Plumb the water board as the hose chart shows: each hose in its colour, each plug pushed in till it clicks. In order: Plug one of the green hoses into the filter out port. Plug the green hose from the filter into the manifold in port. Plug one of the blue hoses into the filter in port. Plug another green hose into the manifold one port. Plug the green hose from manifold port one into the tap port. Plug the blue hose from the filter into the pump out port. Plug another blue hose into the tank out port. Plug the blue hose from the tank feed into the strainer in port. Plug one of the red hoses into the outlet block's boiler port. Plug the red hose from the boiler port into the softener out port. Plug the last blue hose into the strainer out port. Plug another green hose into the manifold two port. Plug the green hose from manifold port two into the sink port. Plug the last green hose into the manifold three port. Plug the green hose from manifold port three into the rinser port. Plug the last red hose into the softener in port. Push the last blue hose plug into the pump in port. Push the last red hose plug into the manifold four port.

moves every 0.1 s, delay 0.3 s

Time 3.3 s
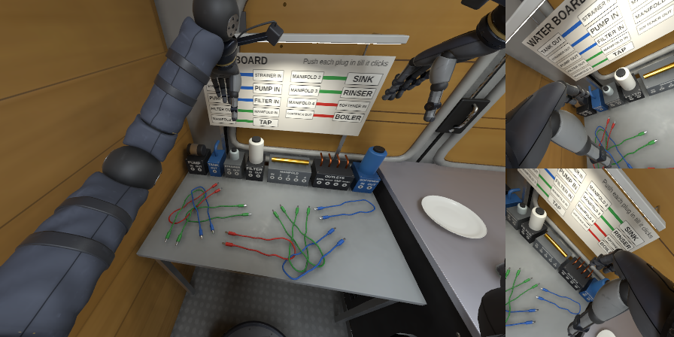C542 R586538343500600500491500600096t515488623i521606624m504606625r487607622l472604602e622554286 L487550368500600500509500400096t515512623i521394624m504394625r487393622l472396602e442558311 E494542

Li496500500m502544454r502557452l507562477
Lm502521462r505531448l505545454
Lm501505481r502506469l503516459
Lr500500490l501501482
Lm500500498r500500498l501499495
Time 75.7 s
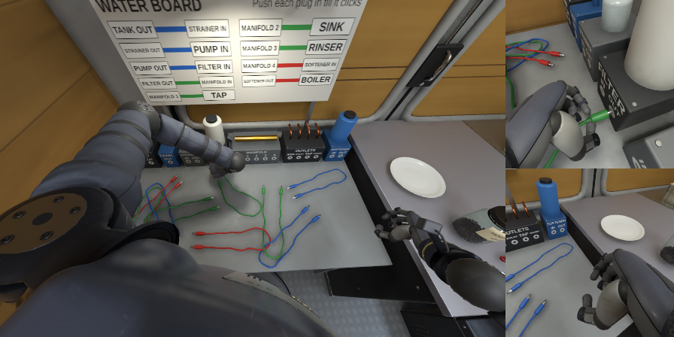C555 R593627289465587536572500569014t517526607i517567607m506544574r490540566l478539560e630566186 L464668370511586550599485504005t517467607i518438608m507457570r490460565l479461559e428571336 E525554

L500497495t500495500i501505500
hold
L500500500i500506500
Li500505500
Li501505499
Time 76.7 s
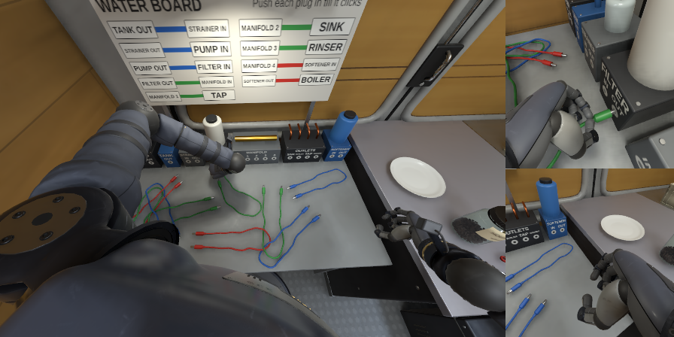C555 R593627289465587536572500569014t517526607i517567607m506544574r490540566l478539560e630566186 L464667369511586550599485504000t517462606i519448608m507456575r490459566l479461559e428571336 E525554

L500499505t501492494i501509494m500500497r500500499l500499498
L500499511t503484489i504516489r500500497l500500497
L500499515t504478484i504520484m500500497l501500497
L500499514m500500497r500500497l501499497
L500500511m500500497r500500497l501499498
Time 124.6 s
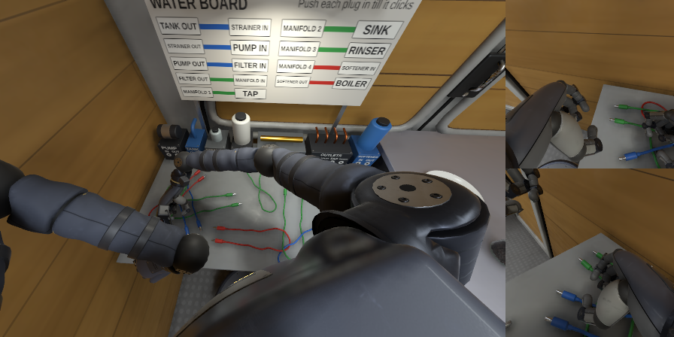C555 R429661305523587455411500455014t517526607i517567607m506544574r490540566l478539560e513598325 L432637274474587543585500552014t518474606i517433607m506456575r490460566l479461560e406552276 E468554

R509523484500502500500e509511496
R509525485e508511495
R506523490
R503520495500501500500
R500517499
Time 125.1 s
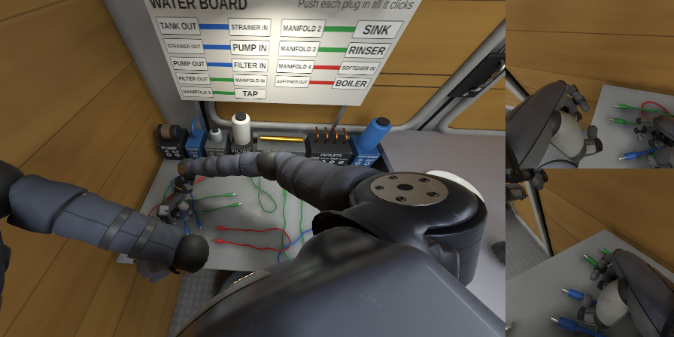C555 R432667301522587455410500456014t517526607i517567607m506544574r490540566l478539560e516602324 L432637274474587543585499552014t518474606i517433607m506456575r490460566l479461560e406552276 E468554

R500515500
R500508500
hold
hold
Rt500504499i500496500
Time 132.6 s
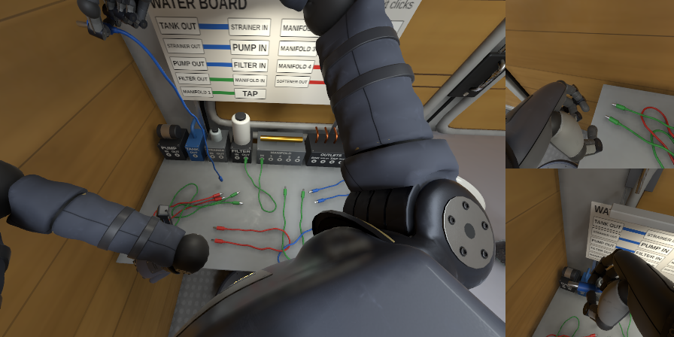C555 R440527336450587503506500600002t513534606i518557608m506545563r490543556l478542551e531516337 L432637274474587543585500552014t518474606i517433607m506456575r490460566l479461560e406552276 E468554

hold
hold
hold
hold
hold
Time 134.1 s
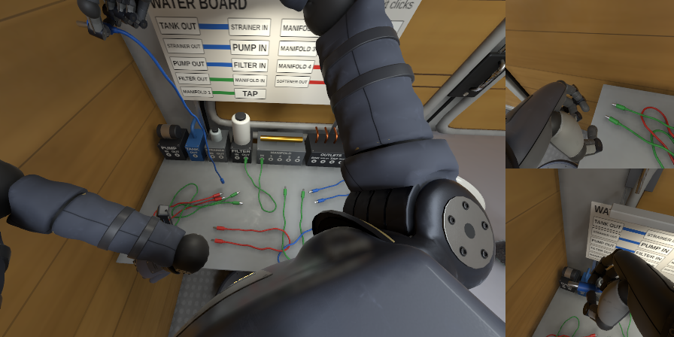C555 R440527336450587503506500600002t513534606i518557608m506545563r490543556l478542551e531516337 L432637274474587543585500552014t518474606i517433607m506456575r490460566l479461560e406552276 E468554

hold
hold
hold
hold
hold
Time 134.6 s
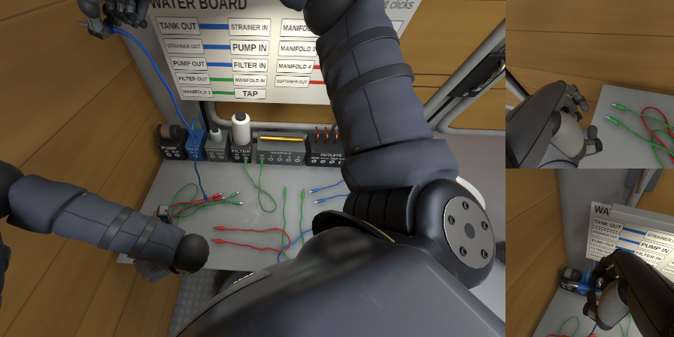C555 R440527336450587503506500600002t513534606i518557608m506545563r490543556l478542551e531516337 L432637274474587543585500552014t518474606i517433607m506456575r490460566l479461560e406552276 E468554

hold
hold
hold
hold
hold
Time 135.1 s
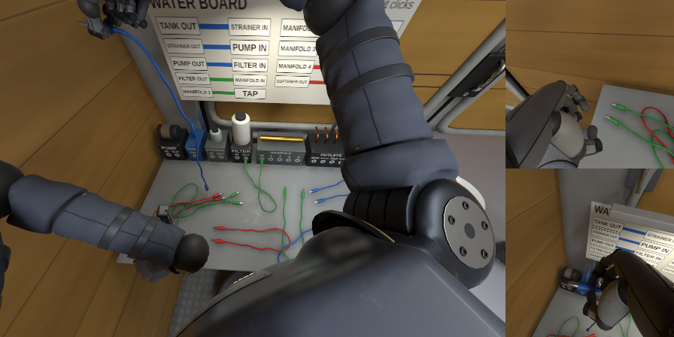C555 R440527336450587503506500600002t513534606i518557608m506545563r490543556l478542551e531516337 L432637274474587543585500552014t518474606i517433607m506456575r490460566l479461560e406552276 E468554

hold
hold
hold
hold
hold
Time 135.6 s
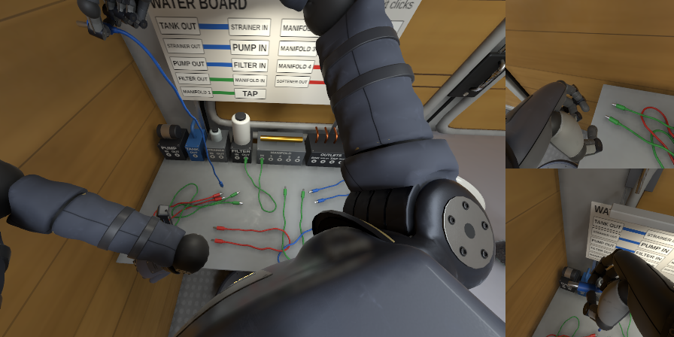C555 R440527336450587503506500600002t513534606i518557608m506545563r490543556l478542551e531516337 L432637274474587543585500552014t518474606i517433607m506456575r490460566l479461560e406552276 E468554

hold
hold
hold
hold
hold
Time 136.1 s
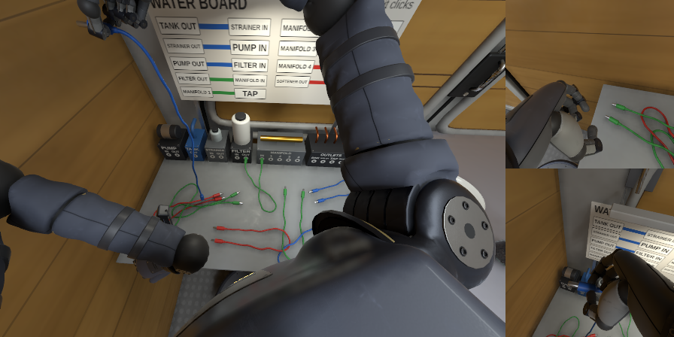C555 R440527336450587503506500600002t513534606i518557608m506545563r490543556l478542551e531516337 L432637274474587543585500552014t518474606i517433607m506456575r490460566l479461560e406552276 E468554

hold
hold
hold
hold
hold
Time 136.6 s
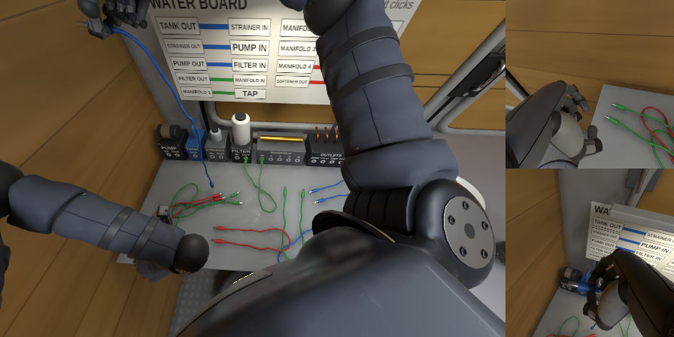C555 R440527336450587503506500600002t513534606i518557608m506545563r490543556l478542551e531516337 L432637274474587543585500552014t518474606i517433607m506456575r490460566l479461560e406552276 E468554

hold
hold
hold
hold
hold
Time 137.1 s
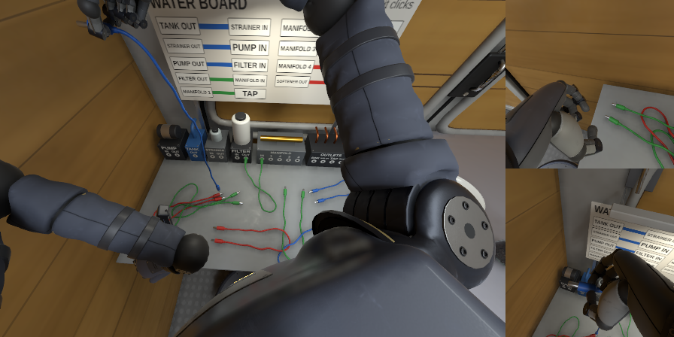C555 R440527336450587503506500600002t513534606i518557608m506545563r490543556l478542551e531516337 L432637274474587543585500552014t518474606i517433607m506456575r490460566l479461560e406552276 E468554

hold
hold
hold
hold
hold
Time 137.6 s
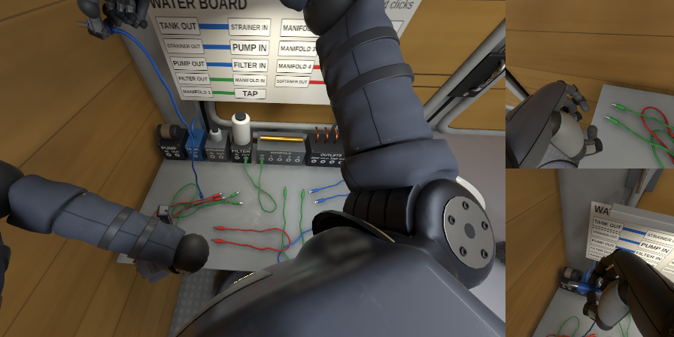C555 R440527336450587503506500600002t513534606i518557608m506545563r490543556l478542551e531516337 L432637274474587543585500552014t518474606i517433607m506456575r490460566l479461560e406552276 E468554

hold
hold
hold
hold
hold
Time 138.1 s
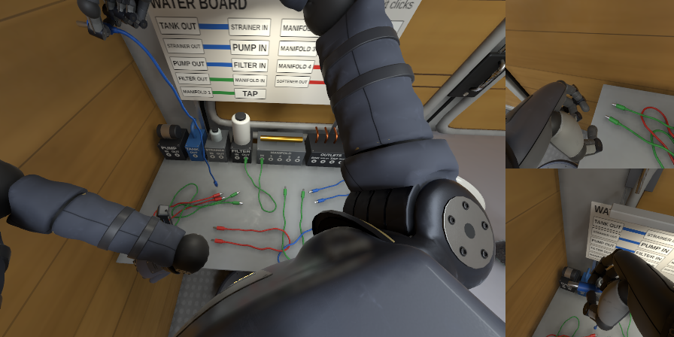C555 R440527336450587503506500600002t513534606i518557608m506545563r490543556l478542551e531516337 L432637274474587543585500552014t518474606i517433607m506456575r490460566l479461560e406552276 E468554

hold
hold
hold
hold
hold
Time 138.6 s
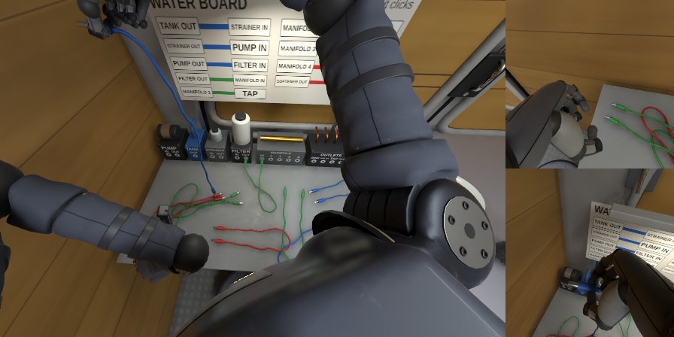C555 R440527336450587503506500600002t513534606i518557608m506545563r490543556l478542551e531516337 L432637274474587543585500552014t518474606i517433607m506456575r490460566l479461560e406552276 E468554

hold
hold
hold
hold
hold
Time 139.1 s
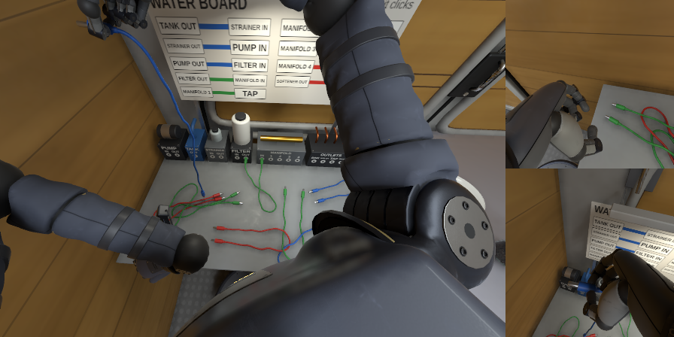C555 R440527336450587503506500600002t513534606i518557608m506545563r490543556l478542551e531516337 L432637274474587543585500552014t518474606i517433607m506456575r490460566l479461560e406552276 E468554

hold
hold
hold
hold
hold
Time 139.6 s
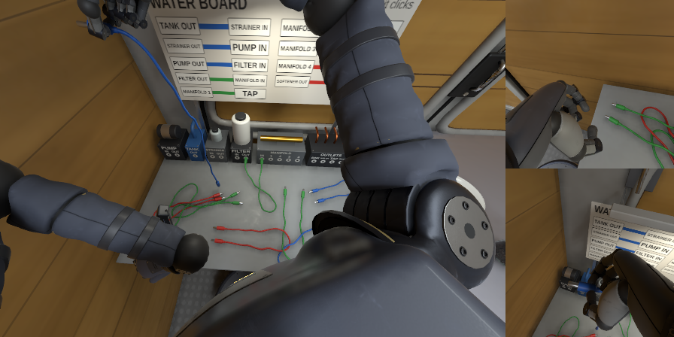C555 R440527336450587503506500600002t513534606i518557608m506545563r490543556l478542551e531516337 L432637274474587543585500552014t518474606i517433607m506456575r490460566l479461560e406552276 E468554

hold
hold
hold
hold
hold
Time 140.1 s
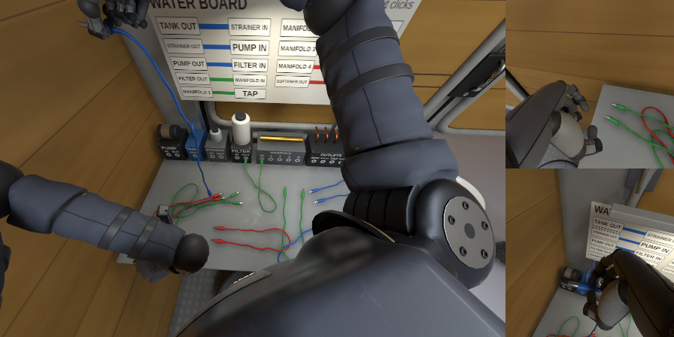C555 R440527336450587503506500600002t513534606i518557608m506545563r490543556l478542551e531516337 L432637274474587543585500552014t518474606i517433607m506456575r490460566l479461560e406552276 E468554

hold
hold
hold
hold
hold
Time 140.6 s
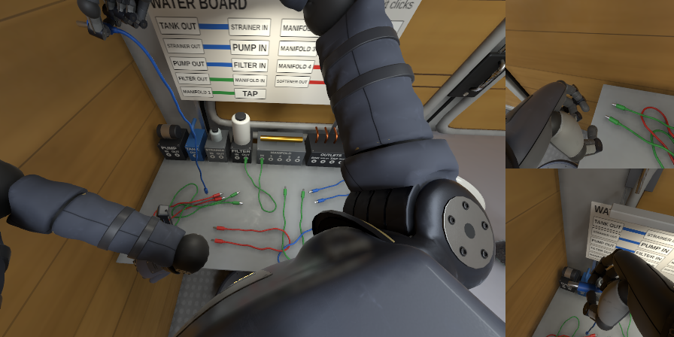C555 R440527336450587503506500600002t513534606i518557608m506545563r490543556l478542551e531516337 L432637274474587543585500552014t518474606i517433607m506456575r490460566l479461560e406552276 E468554

hold
hold
hold
hold
hold
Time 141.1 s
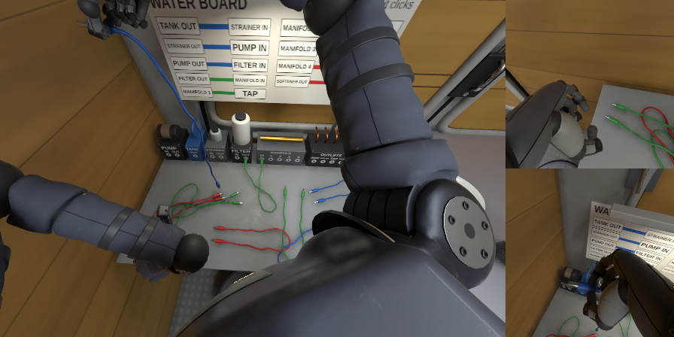C555 R440527336450587503506500600002t513534606i518557608m506545563r490543556l478542551e531516337 L432637274474587543585500552014t518474606i517433607m506456575r490460566l479461560e406552276 E468554

hold
hold
hold
hold
hold
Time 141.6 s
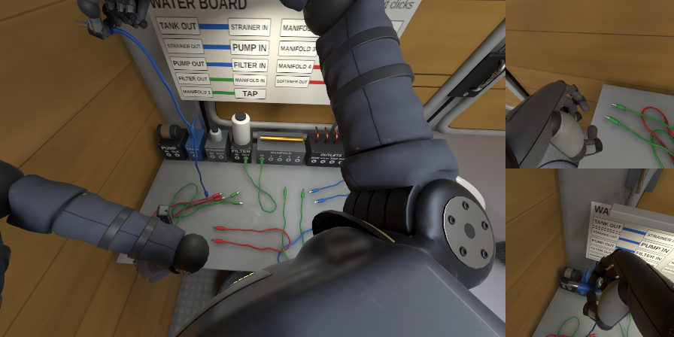C555 R440527336450587503506500600002t513534606i518557608m506545563r490543556l478542551e531516337 L432637274474587543585500552014t518474606i517433607m506456575r490460566l479461560e406552276 E468554

hold
hold
hold
hold
hold
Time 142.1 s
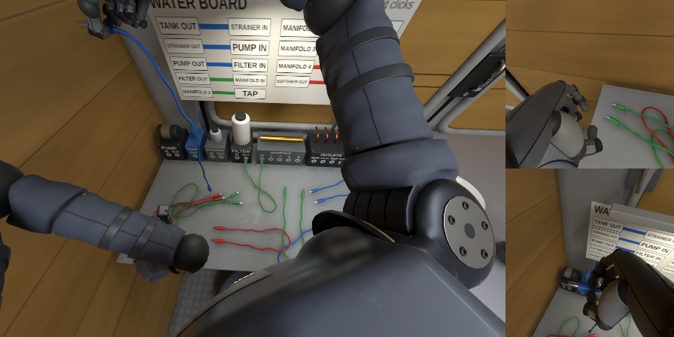C555 R440527336450587503506500600002t513534606i518557608m506545563r490543556l478542551e531516337 L432637274474587543585500552014t518474606i517433607m506456575r490460566l479461560e406552276 E468554

hold
hold
hold
hold
hold
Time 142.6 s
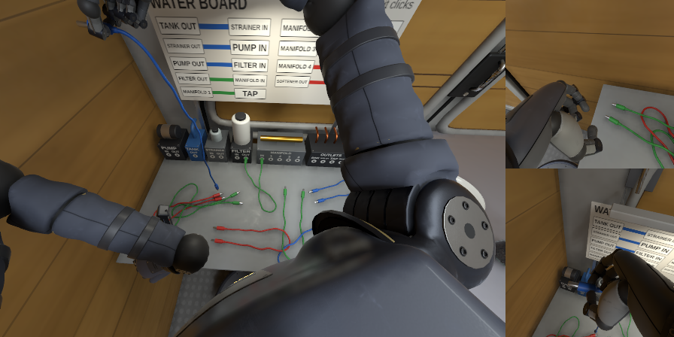C555 R440527336450587503506500600002t513534606i518557608m506545563r490543556l478542551e531516337 L432637274474587543585500552014t518474606i517433607m506456575r490460566l479461560e406552276 E468554

hold
hold
hold
hold
hold
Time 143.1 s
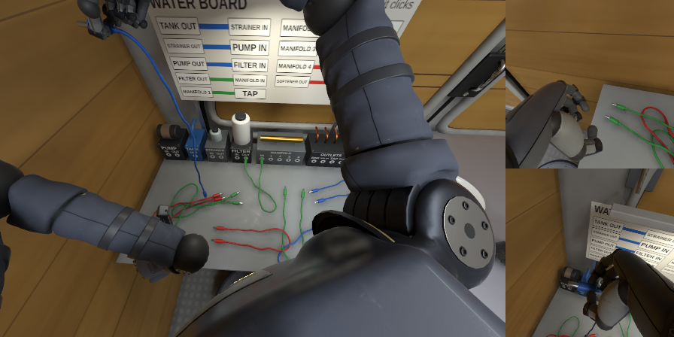C555 R440527336450587503506500600002t513534606i518557608m506545563r490543556l478542551e531516337 L432637274474587543585500552014t518474606i517433607m506456575r490460566l479461560e406552276 E468554

hold
hold
hold
hold
hold
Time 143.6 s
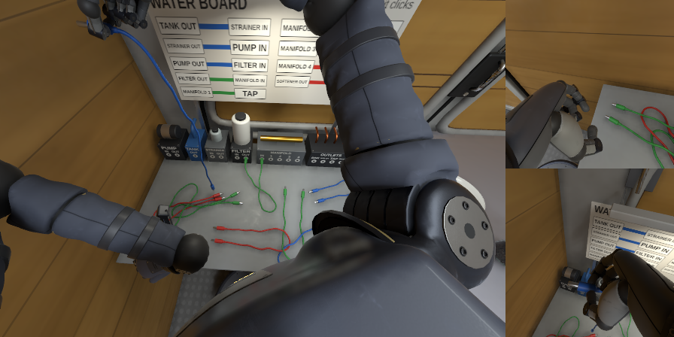C555 R440527336450587503506500600002t513534606i518557608m506545563r490543556l478542551e531516337 L432637274474587543585500552014t518474606i517433607m506456575r490460566l479461560e406552276 E468554

hold
hold
hold
hold
hold
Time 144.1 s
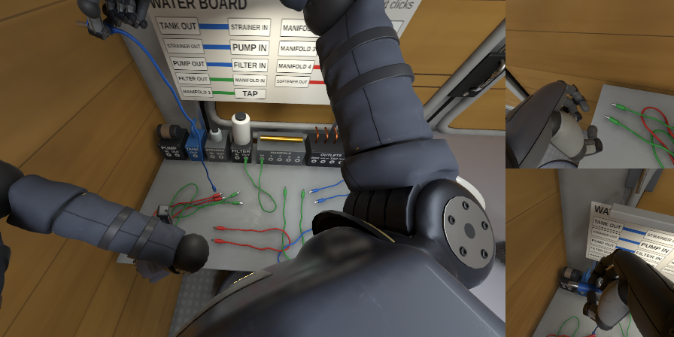C555 R440527336450587503506500600002t513534606i518557608m506545563r490543556l478542551e531516337 L432637274474587543585500552014t518474606i517433607m506456575r490460566l479461560e406552276 E468554

hold
hold
hold
hold
hold
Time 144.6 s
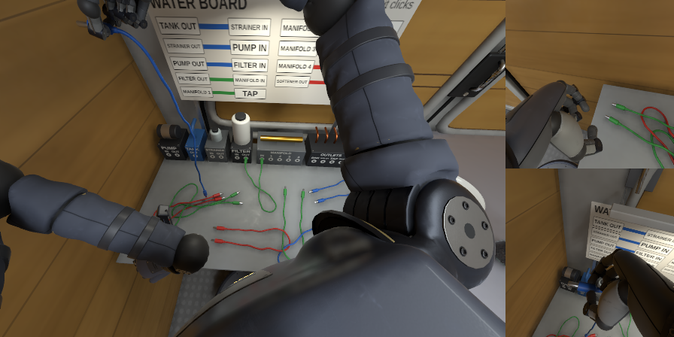C555 R440527336450587503506500600002t513534606i518557608m506545563r490543556l478542551e531516337 L432637274474587543585500552014t518474606i517433607m506456575r490460566l479461560e406552276 E468554

hold
hold
hold
hold
hold
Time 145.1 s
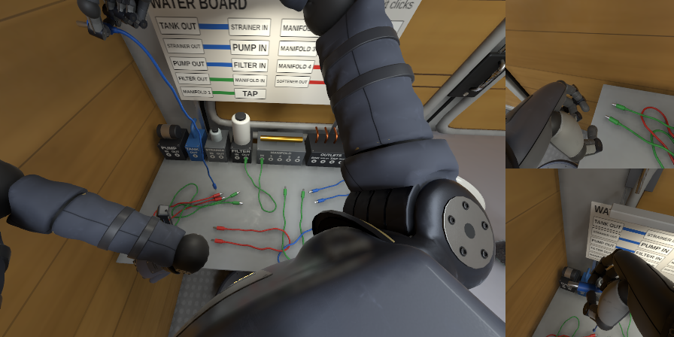C555 R440527336450587503506500600002t513534606i518557608m506545563r490543556l478542551e531516337 L432637274474587543585500552014t518474606i517433607m506456575r490460566l479461560e406552276 E468554

hold
hold
hold
hold
hold
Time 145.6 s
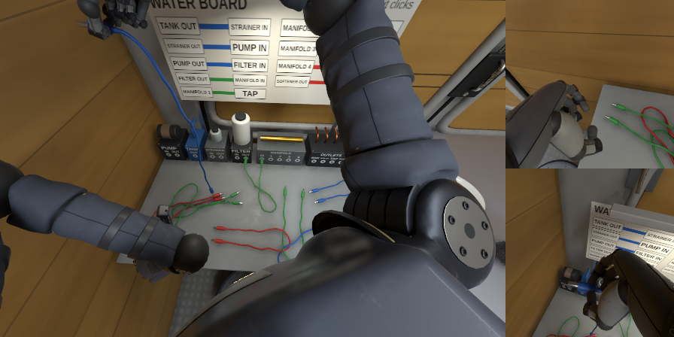C555 R440527336450587503506500600002t513534606i518557608m506545563r490543556l478542551e531516337 L432637274474587543585500552014t518474606i517433607m506456575r490460566l479461560e406552276 E468554

hold
hold
hold
hold
hold
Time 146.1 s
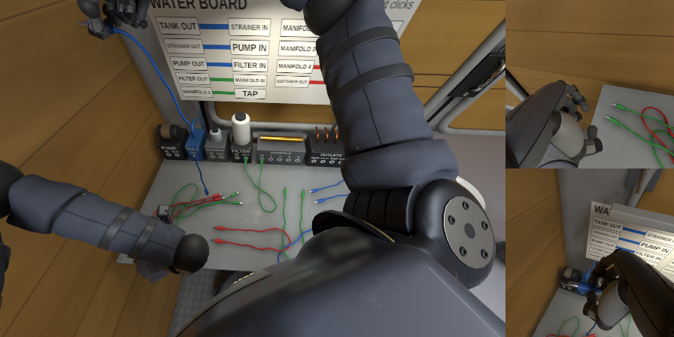C555 R440527336450587503506500600002t513534606i518557608m506545563r490543556l478542551e531516337 L432637274474587543585500552014t518474606i517433607m506456575r490460566l479461560e406552276 E468554

hold
hold
R499501500
R499503500
R498506501e497507503
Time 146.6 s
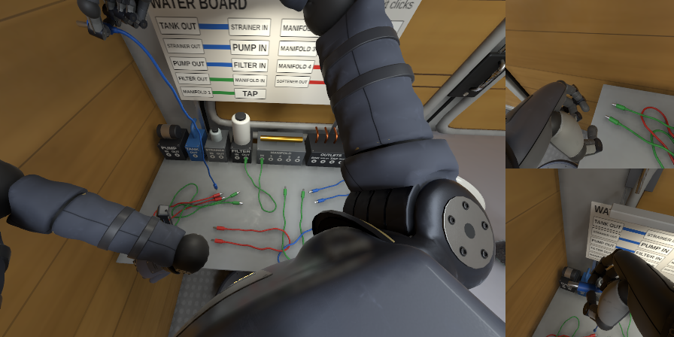C555 R440527336450587503506500600002t513534606i518557608m506545563r490543556l478542551e531516337 L432637274474587543585500552014t518474606i517433607m506456575r490460566l479461560e406552276 E468554

R496509503e496512505
R495513504500499500500e495514505
R494516504e495517506
R494519505500499500500e493521507
R493522505e493524507
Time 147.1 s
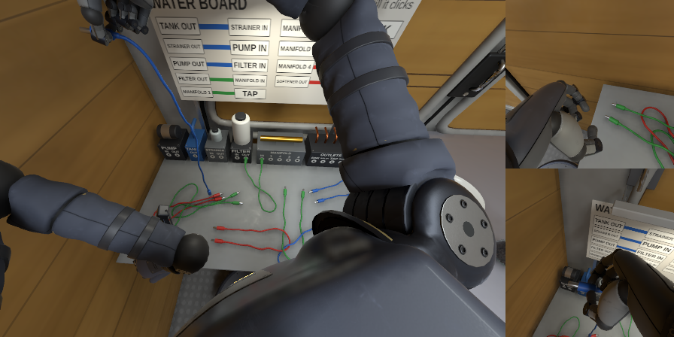C555 R439529337450587503506500600002t513534606i518557608m506545563r490543556l478542551e530519339 L432637274474587543585500552014t518474606i517433607m506456575r490460566l479461560e406552276 E468554

R493526505500499500500e492529507
R492528506e492534507
R493531506e491534505
R494534505e492538504
R495536505500501500500e491543502
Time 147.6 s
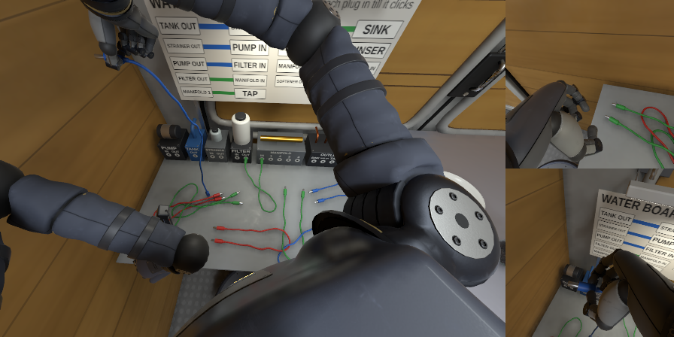C555 R435541340450587502504500600002t513534606i518557608m506545563r490543556l478542551e526531342 L432637274474587543585500552014t518474606i517433607m506456575r490460566l479461560e406552276 E468554

R496538505500502500500e493546500 Le500501500
R498541505500503500500e494548497
R501542504500504500500e496551494
R504543503501505500500e499552491
R508544504501507500500e502552488
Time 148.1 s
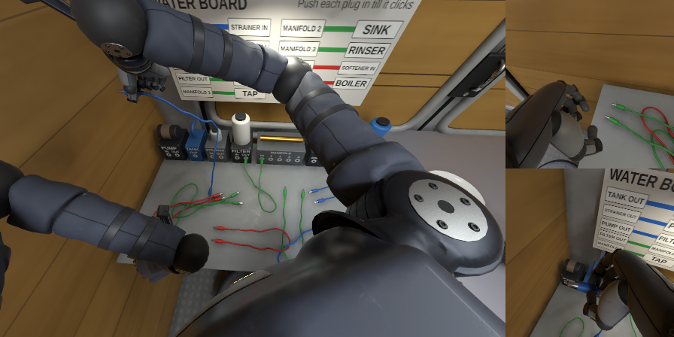C555 R432562343450587503506500600002t513534606i518557608m506545563r490543556l478542551e521559343 L432637274474587543585500552014t518474606i517433607m506456575r490460566l479461560e406552276 E468554

R512544503500508500500e504553484
R516544503500510500500e507553481
R520544503500511500500e511551478
R524544503500512500500e514550474
R529543502501513500500e517547470
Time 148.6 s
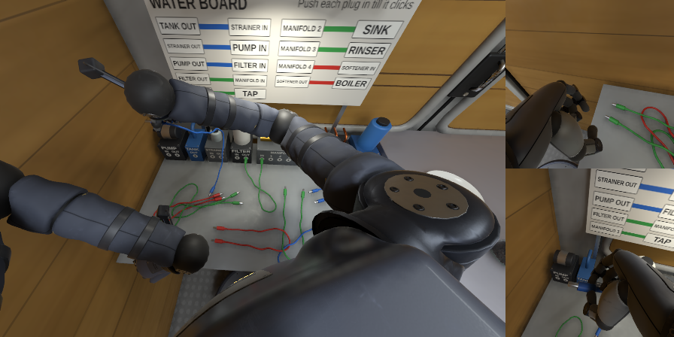C555 R435584345451587508516500599002t513534606i518557608m506545563r490543556l478542551e522582338 L432637274474587543585500552014t518474606i517433607m506456575r490460566l479461560e406552276 E468554

R532541500501514500500e519544468
R532537499500513500500e518541465
R533535498500513500500e519537462
R538535497500514500500e524532463
R541534496500514500500e527527463
